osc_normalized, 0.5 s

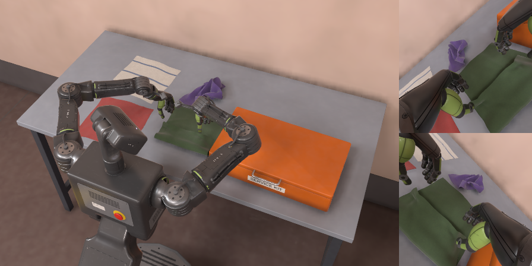R 553 -62 87, -11 1 -99, 97 23 -10, 45, tips 15 17 125, 21 77 125, 4 77 125, -13 77 122, -27 80 109. L 561 117 84, -14 -11 -98, -96 25 11, 35, tips 15 -21 125, 21 -72 125, 4 -72 125, -12 -72 121, -28 -75 109. Base. Camera -692 -670 1562, 60 30 -74, 42 -91 -2

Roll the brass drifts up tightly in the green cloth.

[-0.108, -0.012, 0.002, 0.000, -0.001, -0.012, 0.05, 0.000, 0.000, 0.000, 0.000, 0.000, 0.000, 0.000, 0.000, 0.000, 0.000, 0.000, 0.000, 0.000, 0.000, 0.000, 0.002, -0.003, 0.000, 0.000, 0.000, 0.000, 0.26, 0.000, 0.000, 0.000, 0.000, 0.000, 0.000, 0.000, 0.000, 0.000, 0.000, 0.000, 0.000, 0.000, 0.000, 0.000, 0.088, 0.001, 0.004]
